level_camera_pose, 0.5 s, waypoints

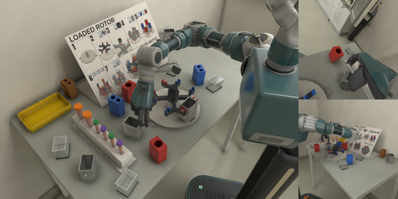R -15 676 588, 2 100 0, -27 1 -96, 64, tips 15 7 124, 24 87 126, 7 87 126, -10 40 66, -22 39 59. Base. Camera 1583, -1 71 71, 100 1 0
R496669397502600500473501404064t500500500i500500500m500500500r500500500l500500500 B500500500

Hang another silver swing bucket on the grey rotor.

R481673400501600500450500413065
